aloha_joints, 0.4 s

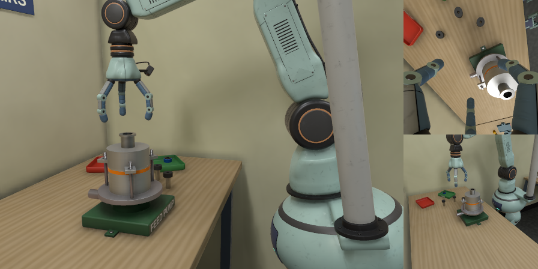R joints -6 6 94 -2 69 -118, 442 46 238, 0 0 -100, -57 82 0, 111, tips 0 -63 146, 55 32 146, -55 31 146. Torso joints 165. Base. Camera 26 799 356, 25 -95 -20, -97 -26 0
[-0.112, 0.104, 1.642, -0.028, 1.202, -2.062, 0.78, 0.000, -0.063, 0.146, 0.055, 0.032, 0.146, -0.055, 0.031, 0.146, 0.165, 0.000, 0.000, 0.000]

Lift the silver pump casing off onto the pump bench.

[-0.239, 0.053, 1.719, -0.048, 1.186, -1.888, 0.78, 0.000, -0.064, 0.146, 0.055, 0.032, 0.146, -0.055, 0.031, 0.146, 0.165, 0.000, 0.000, 0.000]
